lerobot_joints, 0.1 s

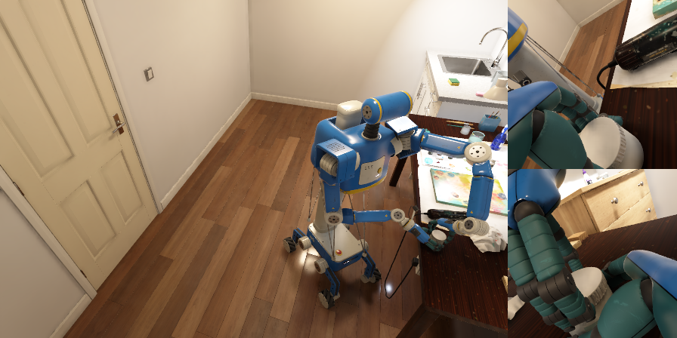R joints 7 1 -54 98 -44 -45 128, 485 176 25, 43 81 -39, 88 -47 0, 65, tips 16 7 125, 21 86 125, 4 87 125. L joints 99 42 -123 83 -39 80 32, 484 173 66, -1 0 -100, 100 -4 -1, 67, tips 14 -5 125, 21 -88 126, 4 -87 125. Torso joints 555. Base. Camera 894 -1024 1272, -69 32 -65, 44 90 -2
{"right_j1.pos": 7.1, "right_j2.pos": 1.1, "right_j3.pos": -54.1, "right_j4.pos": 97.7, "right_j5.pos": -43.8, "right_j6.pos": -44.6, "right_j7.pos": 128.0, "right_grip.pos": 68, "right_thumb_x.pos": 16.4, "right_thumb_y.pos": 6.7, "right_thumb_z.pos": 124.6, "right_index_x.pos": 21.4, "right_index_y.pos": 86.4, "right_index_z.pos": 125.1, "right_middle_x.pos": 4.0, "right_middle_y.pos": 87.5, "right_middle_z.pos": 124.7, "left_j1.pos": 98.9, "left_j2.pos": 41.9, "left_j3.pos": -122.6, "left_j4.pos": 83.3, "left_j5.pos": -39.0, "left_j6.pos": 79.5, "left_j7.pos": 32.0, "left_grip.pos": 70, "left_thumb_x.pos": 14.2, "left_thumb_y.pos": -4.8, "left_thumb_z.pos": 124.5, "left_index_x.pos": 21.2, "left_index_y.pos": -87.6, "left_index_z.pos": 125.6, "left_middle_x.pos": 3.5, "left_middle_y.pos": -86.9, "left_middle_z.pos": 125.1, "t1.pos": 555.5, "forward.pos": 0.0, "left.pos": 0.0, "turn_left.pos": 0.0}

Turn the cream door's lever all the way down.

{"right_j1.pos": 7.1, "right_j2.pos": 1.2, "right_j3.pos": -54.1, "right_j4.pos": 97.7, "right_j5.pos": -43.7, "right_j6.pos": -44.6, "right_j7.pos": 128.0, "right_grip.pos": 72, "right_thumb_x.pos": 15.2, "right_thumb_y.pos": 4.1, "right_thumb_z.pos": 124.5, "right_index_x.pos": 21.4, "right_index_y.pos": 90.1, "right_index_z.pos": 126.1, "right_middle_x.pos": 4.0, "right_middle_y.pos": 89.3, "right_middle_z.pos": 125.7, "left_j1.pos": 98.9, "left_j2.pos": 41.9, "left_j3.pos": -122.6, "left_j4.pos": 83.4, "left_j5.pos": -39.0, "left_j6.pos": 79.5, "left_j7.pos": 32.0, "left_grip.pos": 72, "left_thumb_x.pos": 15.4, "left_thumb_y.pos": -5.5, "left_thumb_z.pos": 124.5, "left_index_x.pos": 21.2, "left_index_y.pos": -89.1, "left_index_z.pos": 125.6, "left_middle_x.pos": 3.5, "left_middle_y.pos": -88.8, "left_middle_z.pos": 125.1, "t1.pos": 555.5, "forward.pos": 0.0, "left.pos": 0.1, "turn_left.pos": 0.0}
